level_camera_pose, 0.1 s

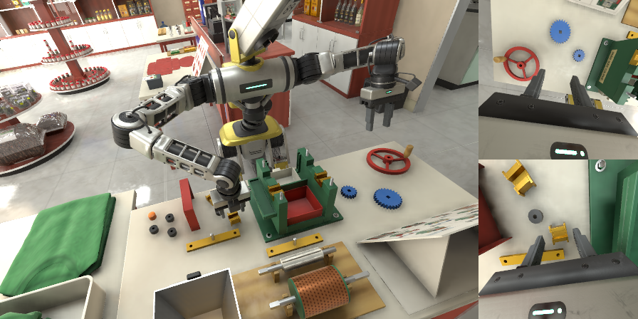R -89 610 485, -6 98 20, 95 -1 32, 56. L 393 428 639, 5 98 -20, -97 0 -25, 50. Base. Camera 661, -7 63 77, 99 11 0
R478652371494598520595499532056 L598607410505598480403500475050 B500500500

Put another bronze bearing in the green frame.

R478655371
